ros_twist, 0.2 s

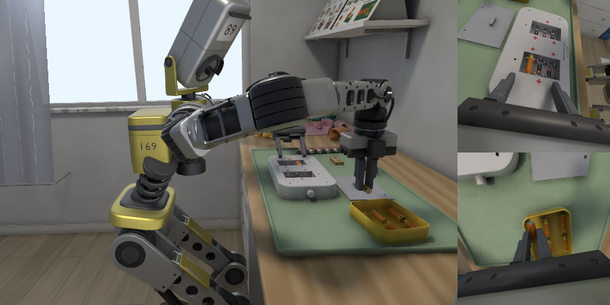R 458 -261 92, 0 1 -100, 99 12 0, 13. L 367 111 63, 0 -76 -65, -100 0 0, 70. Base. Camera 136 -999 383, 1 96 -27, 100 -2 -2

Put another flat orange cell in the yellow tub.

right_twist: {linear: {x: 0.030, y: -0.074, z: -0.081}, angular: {x: -0.02, y: 0.00, z: 0.05}}
right_gripper: {position: 0.000}
left_twist: {linear: {x: 0.000, y: 0.000, z: 0.000}, angular: {x: 0.00, y: 0.00, z: 0.00}}
left_gripper: {position: 0.070}
cmd_vel: {linear: {x: 0.000, y: 0.000}, angular: {z: 0.00}}
